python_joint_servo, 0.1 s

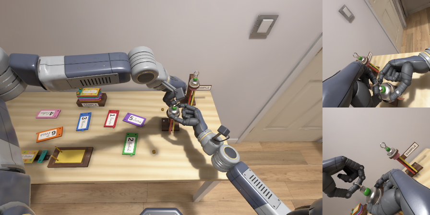R joints 97 30 -124 108 132 0 -16, 480 -55 200, 37 93 1, 93 -37 -1, 23, tips 16 20 125, 17 71 125, 7 45 63, -10 43 56, -22 42 51. L joints 21 102 -94 95 82 -52 31, 484 -50 240, 1 1 -100, -66 75 0, 0, tips 18 -40 105, 20 -50 106, 6 -44 66, -10 -40 58, -21 -40 53. Torso joints 557. Base. Head 0 49. Camera 110 -1 655, 65 0 -76, 0 -100 0
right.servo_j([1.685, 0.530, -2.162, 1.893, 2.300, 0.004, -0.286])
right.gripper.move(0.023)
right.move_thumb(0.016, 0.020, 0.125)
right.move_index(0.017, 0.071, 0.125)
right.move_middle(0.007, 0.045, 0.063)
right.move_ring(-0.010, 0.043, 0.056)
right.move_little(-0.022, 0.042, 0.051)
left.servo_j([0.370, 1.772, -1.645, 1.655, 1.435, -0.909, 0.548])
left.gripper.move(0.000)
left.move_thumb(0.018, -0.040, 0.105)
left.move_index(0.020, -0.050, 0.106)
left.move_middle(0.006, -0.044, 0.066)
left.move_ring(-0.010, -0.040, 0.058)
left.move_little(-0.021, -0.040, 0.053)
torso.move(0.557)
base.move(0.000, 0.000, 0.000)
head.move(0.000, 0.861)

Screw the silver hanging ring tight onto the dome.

right.servo_j([1.682, 0.527, -2.158, 1.889, 2.299, 0.002, -0.288])
right.gripper.move(0.008)
right.move_thumb(0.015, 0.051, 0.116)
right.move_index(0.020, 0.041, 0.114)
right.move_ring(-0.010, 0.043, 0.055)
right.move_little(-0.021, 0.041, 0.052)
left.servo_j([0.390, 1.658, -1.557, 1.540, 1.676, -0.943, -0.031])
left.move_thumb(0.020, -0.053, 0.097)
left.move_index(0.022, -0.038, 0.098)
left.move_middle(0.006, -0.043, 0.064)
left.move_ring(-0.010, -0.041, 0.057)
left.move_little(-0.021, -0.041, 0.052)
